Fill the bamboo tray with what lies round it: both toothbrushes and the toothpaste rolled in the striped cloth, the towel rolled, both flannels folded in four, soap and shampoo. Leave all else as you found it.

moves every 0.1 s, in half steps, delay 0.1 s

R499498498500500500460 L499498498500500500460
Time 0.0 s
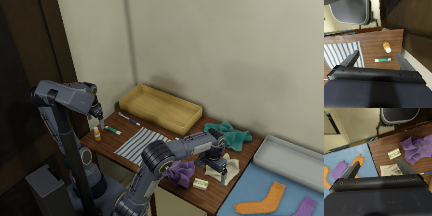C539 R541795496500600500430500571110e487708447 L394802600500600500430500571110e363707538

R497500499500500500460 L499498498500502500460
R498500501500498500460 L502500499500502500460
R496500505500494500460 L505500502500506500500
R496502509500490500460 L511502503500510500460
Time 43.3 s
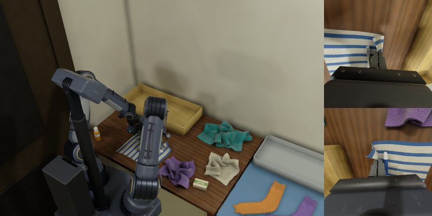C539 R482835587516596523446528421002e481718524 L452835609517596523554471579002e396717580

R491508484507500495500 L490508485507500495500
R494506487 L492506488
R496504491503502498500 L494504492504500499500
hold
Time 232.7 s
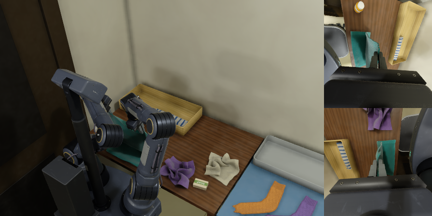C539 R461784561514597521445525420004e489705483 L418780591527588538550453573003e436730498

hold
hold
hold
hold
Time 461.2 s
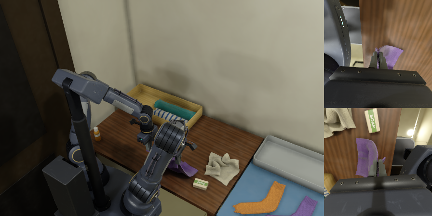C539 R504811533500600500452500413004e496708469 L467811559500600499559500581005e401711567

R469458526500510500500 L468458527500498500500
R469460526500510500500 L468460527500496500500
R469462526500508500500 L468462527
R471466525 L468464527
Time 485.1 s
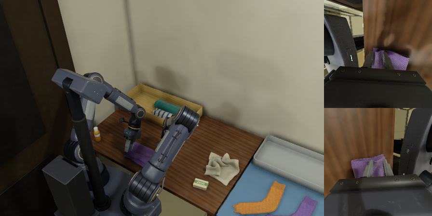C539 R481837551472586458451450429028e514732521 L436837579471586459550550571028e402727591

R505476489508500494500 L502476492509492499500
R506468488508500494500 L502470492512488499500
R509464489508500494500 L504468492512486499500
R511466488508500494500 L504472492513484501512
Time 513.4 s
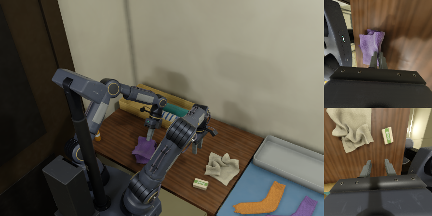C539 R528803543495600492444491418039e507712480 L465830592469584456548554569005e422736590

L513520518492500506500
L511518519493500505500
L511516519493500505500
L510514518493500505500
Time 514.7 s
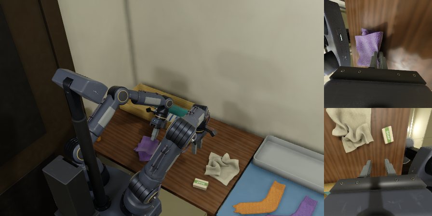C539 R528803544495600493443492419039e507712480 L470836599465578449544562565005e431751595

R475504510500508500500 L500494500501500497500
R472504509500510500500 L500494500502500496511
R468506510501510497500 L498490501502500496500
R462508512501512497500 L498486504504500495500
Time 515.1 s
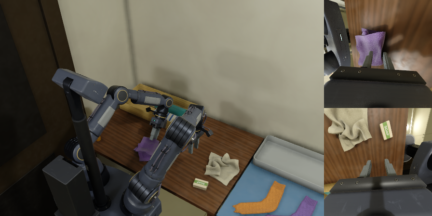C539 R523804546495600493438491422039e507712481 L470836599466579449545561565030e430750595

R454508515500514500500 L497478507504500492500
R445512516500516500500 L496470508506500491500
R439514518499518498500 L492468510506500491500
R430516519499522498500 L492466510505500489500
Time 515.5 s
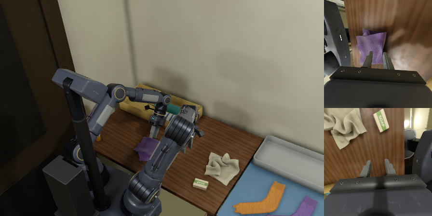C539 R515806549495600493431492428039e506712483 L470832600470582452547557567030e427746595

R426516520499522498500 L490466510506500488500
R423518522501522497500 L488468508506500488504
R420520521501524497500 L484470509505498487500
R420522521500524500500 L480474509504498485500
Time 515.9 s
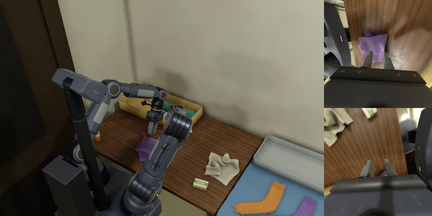C539 R500810553496600493420493440039e504712489 L468825602476586455552550569030e421739593

R420522521500526500500 L472474509505498482500
R423522522500524500500 L467474508505498479500
R424522521501524497500 L459472511504498478500
R429524520501524497500 L455472512504498478500e433460483
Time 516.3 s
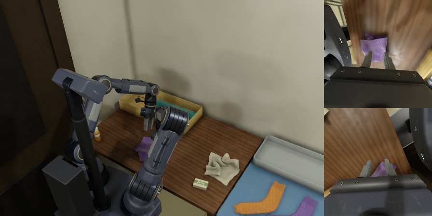C539 R483815558496600494411493455039e501712498 L463820605488590458556541572034e410731592

R438524519500522500500 L452472511503496476500
R447522518500520500500 L449472511505496475500
R453522516500518500500 L446472510505494475500
R458524512502518499500 L446474510503494476500
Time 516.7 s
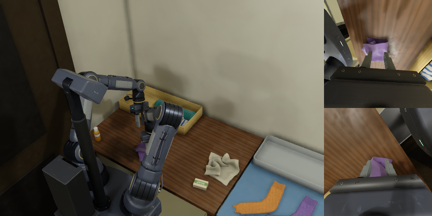C539 R470820562496600494405495470039e497714508 L453814607505592461561529574034e395723589

R468524510502516499500 L449478511501494477500
R475526510503514498500 L452478509501496477500
R478530510503514498500 L454480508502496479500
R479532508503514498500 L459482507502494482500
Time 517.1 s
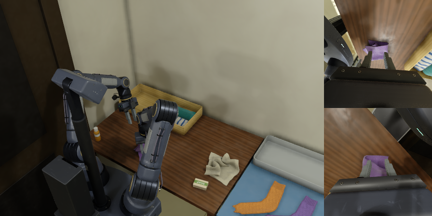C539 R463826565497600495402496481039e492715515 L442809610522590463561516577034e380718583

R481530508503512498500e484512530 L466484507500494486500
R485528506505510497500e487510526 L472488505499496488500
R488522504503508498500e486508519 L480492502500498490500
R493514500 L487494499
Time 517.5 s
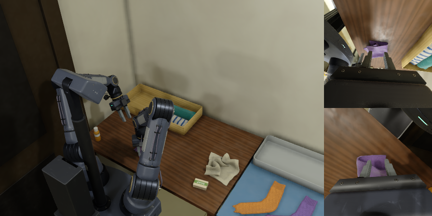C539 R459832567499600498400499490039e488717521 L435806612534587465560509579034e373716579

R497506499502502499500 L494496499501500497500
hold
hold
R501498497 L501498497
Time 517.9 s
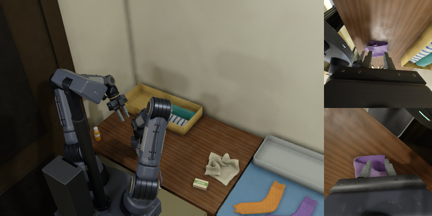C539 R458834567500600499400500492039e486718523 L433806612537586465560507580034e371716578

hold
hold
R502498496 L502498496
hold
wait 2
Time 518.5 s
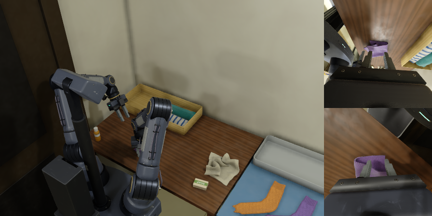C539 R458834567500600499400500492039e486718522 L433806612537586465560507580034e371716578

R503504498 L501498497
R502508496500502500500
R502516496503502501500
R502520496503502501500
R502522496502502499500
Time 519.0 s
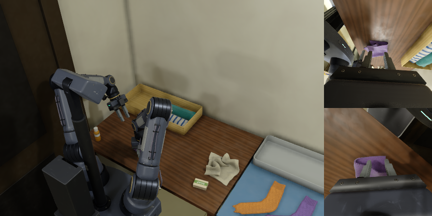C539 R458836567500600499400499493039e486718523 L433806612537586465560507580034e371716578

R502520496
R501516497
R501514497
hold
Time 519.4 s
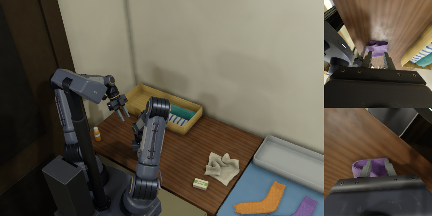C539 R459840566500600500400500494039e485720526 L433806612537586465560507580034e371716578

R501502497500500500497
R501500497500500500509
hold
hold
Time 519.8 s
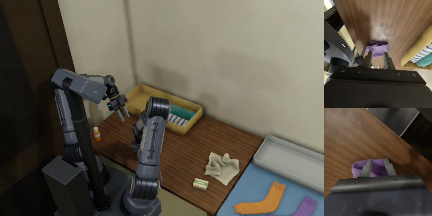C539 R459841567500600500400500494039e485720527 L433806612537586465560507580034e371716578

hold
hold
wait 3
R501504497
hold
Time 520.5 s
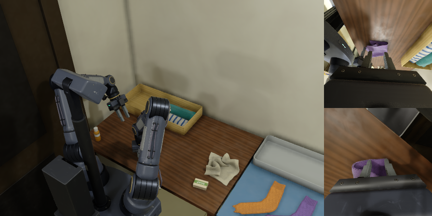C539 R459841567500600500400500494038e485720527 L433806612537586465560507580034e371716578

hold
R501504497500500500495
hold
R501504497
hold
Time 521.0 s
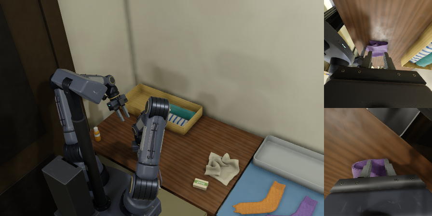C539 R459842567500600500400500494038e484721527 L433806612537586465560507580034e371716578

R501506497
hold
R501504497501500502496
hold
hold
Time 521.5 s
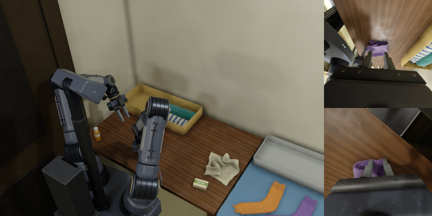C539 R459842567500600500400500494029e484720527 L433806612537586465560507580034e371716578

R498504497498500501500
R498506497498500501496
hold
R501504497
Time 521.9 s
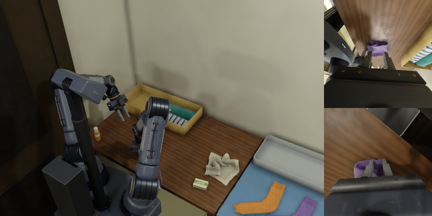C539 R459842567500600500400500494026e485721527 L433806612537586465560507580034e371716578

hold
R498504497500500500496
hold
R498506497
hold
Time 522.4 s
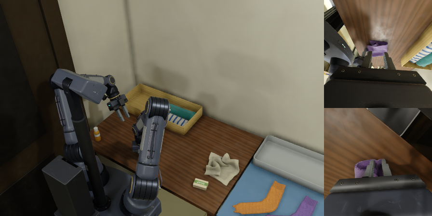C539 R459842567501600500400501495022e484720527 L433806612537586465560507580034e371716578

R498504497499500503495
hold
hold
hold
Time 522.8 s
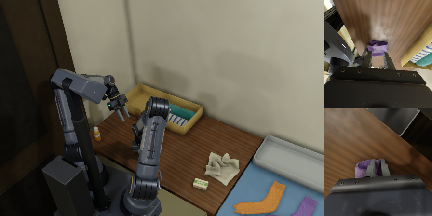C539 R459842567500600500400500495017e485720527 L433806612537586465560507580034e371716578

R499506498500498500491
R501506497500498500491
hold
R498504497499500503495
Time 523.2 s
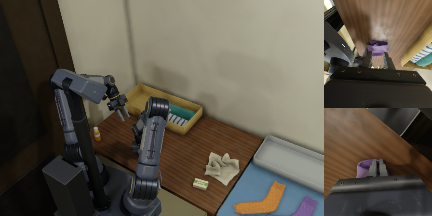C539 R459842567500600500400501494008e484720527 L433806612537586465560507580034e371716578

hold
R499506498500500500500
hold
R501504497
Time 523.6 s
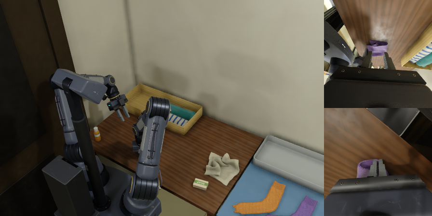C539 R459842567500600500400500494004e485721527 L433806612537586465560507580034e371716578

hold
hold
R499500496
R501492494500498500500 L501498497
R503482493500494500500
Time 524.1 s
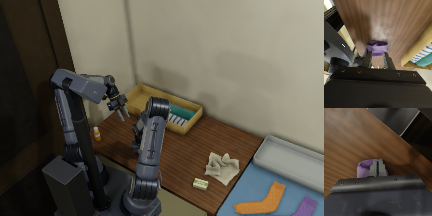C539 R459841566500600500400500494004e485720527 L433806612537586465560507580034e371716578

R504472492500490500500 L501498497499498498500
R505464489500488500500 L501498494
R505458489500488500500 L499498496499500498500
R508456490500488500500 L501498497499500498500
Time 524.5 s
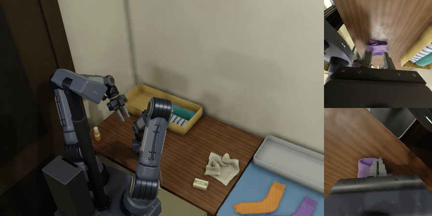C539 R460836565500600500401500487004e487718522 L433806611538585464559507580034e371716578

R509454492500488500500 L501498497498500497500
R510456493500486500500 L501498494498500497500
R510456493500484500500 L501500494499500496500
R513450494500484500500 L501500494499500496500
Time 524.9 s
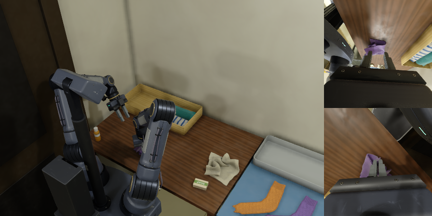C539 R461826564500600500402500478004e490715515 L433805611540584463560507580034e371716578

R513448494500482500500 L501498494498500497500
R514444495500480500500 L501498494498498497500
R515444494500480500500 L502498496497498495500
R518440495500480500500 L501498494498500494500
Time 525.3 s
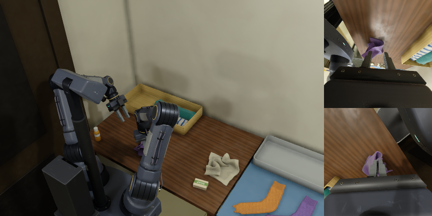C539 R464815563499600500406499465004e493712507 L434806611542582462559506580034e370716578

R518438495500478500500 L501498494498500494500
R519436496499476498500 L502500492497500495500
R519438496499478498500 L505500489497500495500
R519438496500478500500 L509500484497500492500
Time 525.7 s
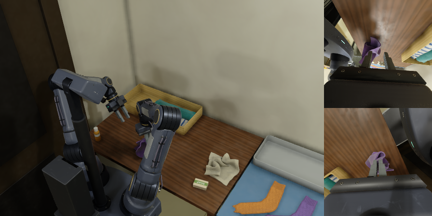C539 R468802562500600500413500451004e495710498 L434806610546580460560506580034e369716579

R519438496500478500500 L512500479496498491500
R519440496500480500500 L515500475496498491500
R518440497500480500500 L517502471495498489500
R518442497500482500500 L519502467494498487500
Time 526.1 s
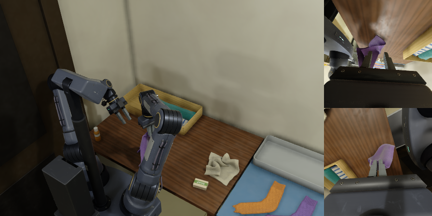C539 R472790562500600500421499439004e496709492 L437806606551576459559504581034e369716578

R518444497500482500500 L519502465494498487500
R518446497500484500500 L520502466494498487500
R518444497500484500500 L522502465494498487500
R518444497500484500500 L522502465495498489500
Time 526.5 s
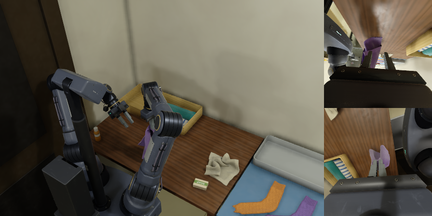C539 R476778562500600500429499430004e496708488 L441807599558568456558503581034e368717578

R519440499500484500500 L521502464495498489500
R519442499500486500500 L519502467495498489500
R519444499500486500500 L517504471495498489500
R517450500500486500500 L515502475496498491500
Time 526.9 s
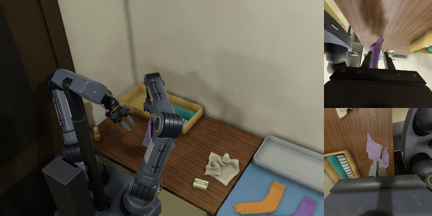C539 R480766562499600500437499422004e496708486 L445807592564562454557501582034e367717579

R514458500502488499500 L511500478497498492500
R512470499 L509500484
R508480497500496500500 L505500489499500498500
R503488498 L503498493499500498500
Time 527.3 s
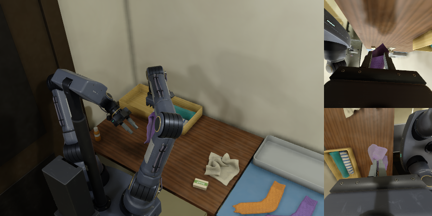C539 R483758563500600500442500419004e497708486 L448808589567558454556500583034e367718580

R499496498500498500500
hold
hold
R501498497
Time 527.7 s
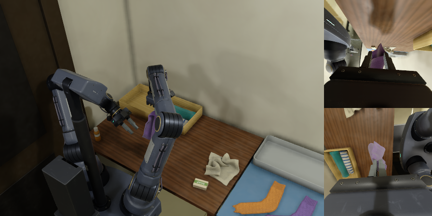C539 R483758563500600500443500418004e497708486 L448808588568557454556500583034e367718580

hold
hold
hold
hold
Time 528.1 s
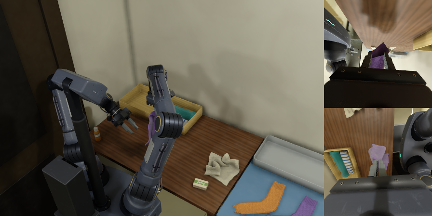C539 R483757563500600500443499418004e497708486 L448808588568557454556500583034e367718580

hold
hold
R499500498500498500500
hold
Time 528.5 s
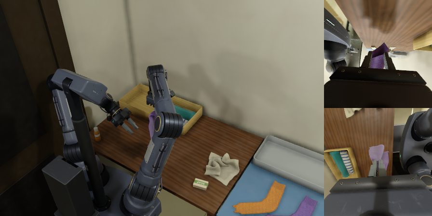C539 R483757563500600500443500418004e497708486 L448808588568557454556500583034e367718580

hold
R501498497
hold
hold
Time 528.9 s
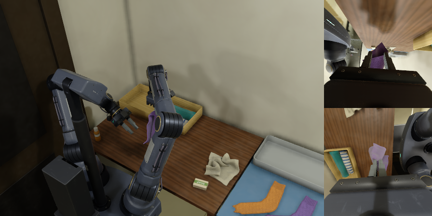C539 R483758563500600500443499418004e497708486 L448808588568557454556500583034e367718580

hold
hold
hold
hold
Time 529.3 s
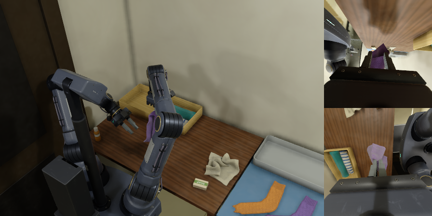C539 R483758563500600500443499418004e497708486 L448808588568557454556500583034e367718580

hold
hold
hold
hold
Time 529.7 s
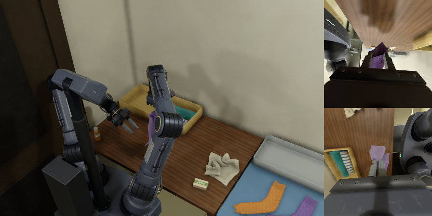C539 R483758563500600500443499418004e497708486 L448808588568557454556500583034e367718580

hold
hold
hold
hold
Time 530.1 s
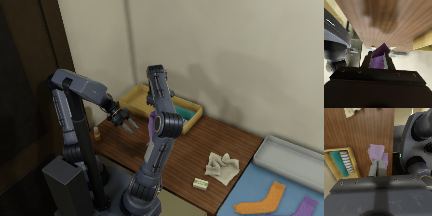C539 R483758563500600500443499418004e497708486 L448808588568557454556500583034e367718580

hold
hold
hold
hold
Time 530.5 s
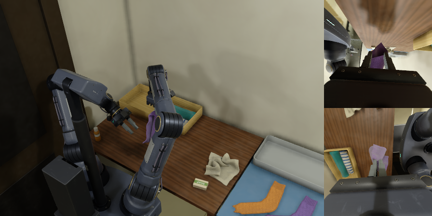C539 R483758563500600500443499418004e497708486 L448808588568557454556500583034e367718580

hold
hold
hold
hold
